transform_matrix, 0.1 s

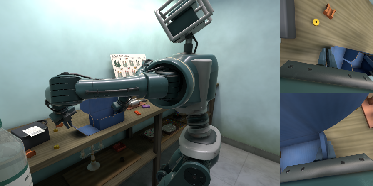R 483 -60 21, 52 -15 -84, -27 -96 1, 9. L 572 240 56, 23 -39 -89, -25 -91 34, 7. Base. Camera -116 735 449, 45 -85 -27, -89 -46 0
right matrix: 0.807 -0.271 0.525 0.483 -0.224 -0.963 -0.153 -0.060 0.546 0.006 -0.838 0.021; gripper: 0.009
left matrix: 0.942 -0.247 0.227 0.572 -0.144 -0.909 -0.392 0.240 0.303 0.336 -0.892 0.056; gripper: 0.007
base: 0.000 0.000 0.000

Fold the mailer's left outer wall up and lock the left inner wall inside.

right matrix: 0.790 -0.266 0.552 0.486 -0.219 -0.964 -0.151 -0.058 0.573 -0.002 -0.820 0.019; gripper: 0.000
left matrix: 0.943 -0.245 0.224 0.566 -0.118 -0.878 -0.464 0.219 0.311 0.411 -0.857 0.064; gripper: 0.022
